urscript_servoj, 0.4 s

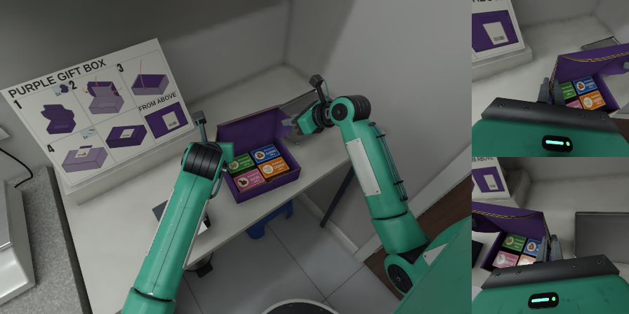R joints 1 -3 18 119 19 -74 154, 570 -317 1062, 75 13 -64, 16 -99 -1, 6. L joints 33 10 -53 95 -162 58 20, 628 -93 1061, 59 -49 -64, -63 -77 2, 7. Torso joints 875. Base. Camera 207 135 1616, 50 -35 -79, -61 -79 -4
servoj([0.0150, -0.0545, 0.3078, 2.0788, 0.3351, -1.2919, 2.6962]) # right
rq_move(242) # right
servoj([0.5753, 0.1778, -0.9324, 1.6607, -2.8285, 1.0104, 0.3525]) # left
rq_move(240) # left
set_torso([0.875])
set_base([0.000, 0.000, 0.0000])

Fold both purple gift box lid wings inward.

servoj([-0.0170, 0.0529, 0.3702, 2.0658, 0.5968, -1.3126, 2.5317]) # right
rq_move(204) # right
servoj([0.6303, 0.3079, -0.9794, 1.6846, -2.5900, 0.8782, 0.1727]) # left
rq_move(203) # left
